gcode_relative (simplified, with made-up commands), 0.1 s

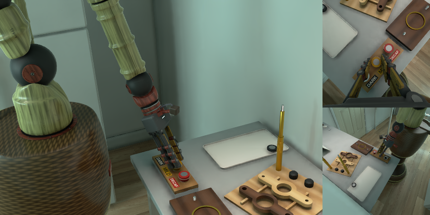R 418 -3 828, 33 -19 -92, -48 -88 1, 33. Camera 366 -1098 1584, 2 89 -46, 100 -6 -8

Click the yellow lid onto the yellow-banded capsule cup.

G91 G1 X-1.6 Y-0.4 Z-3.1 A0.0 B0.0 C0.0 S28.6
